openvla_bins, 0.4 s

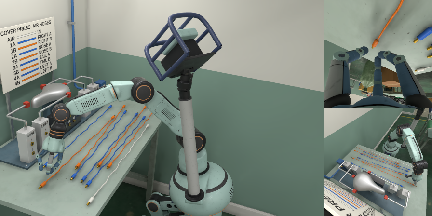R -478 262 1280, -25 96 11, 93 27 -23, 18, tips 0 -34 146, 8 4 147, -8 4 147. Base. Camera 919, 10 -89 -44

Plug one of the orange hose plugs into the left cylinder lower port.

121 141 125 128 123 127 31 128 128 128 128 128 128 128 128 128 128 128 128
